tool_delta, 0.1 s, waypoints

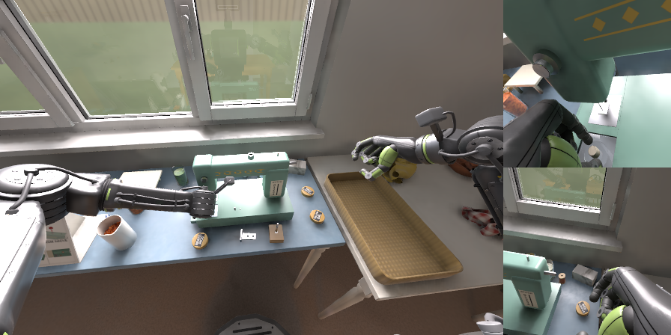R 280 317 345, -50 87 4, 7 0 100, 25, tips 17 19 106, 16 75 108, 6 43 74, -10 40 66, -21 39 60. L -162 563 382, 14 98 14, 69 0 -72, 10, tips 15 -29 125, 15 -64 126, 6 -43 72, -10 -41 64, -22 -40 58. Base. Camera 637, 0 68 74, 100 0 0

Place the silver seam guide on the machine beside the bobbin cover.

R500500500500500500501t499499501i500500500m500500500r500501499l501500500 L499500489500500500499t500500500i501500500m500499502r500501502l500501502 B500500500
